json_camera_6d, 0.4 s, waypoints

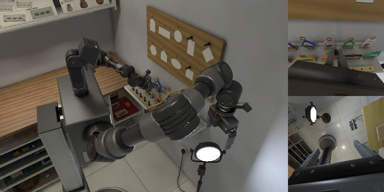R 290 153 888, 3 77 64, 37 58 -72, 110. L 93 -69 1640, 75 17 64, 38 67 -63, 13. Base. Camera 1209, -3 -77 -63
{"right": {"position": [0.290, 0.153, 0.888], "rotation": [0.928, -0.255, 0.271, 0.371, 0.583, -0.723], "gripper": 0.110}, "left": {"position": [0.093, -0.069, 1.640], "rotation": [0.534, -0.721, -0.442, 0.384, 0.672, -0.633], "gripper": 0.013}, "base": [0.000, 0.000, 0.000]}

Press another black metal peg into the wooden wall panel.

{"right": {"position": [0.290, 0.153, 0.888], "rotation": [0.928, -0.255, 0.271, 0.371, 0.583, -0.723], "gripper": 0.110}, "left": {"position": [0.124, -0.159, 1.613], "rotation": [0.171, -0.692, -0.702, 0.461, 0.686, -0.564], "gripper": 0.000}, "base": [0.000, 0.000, 0.000]}
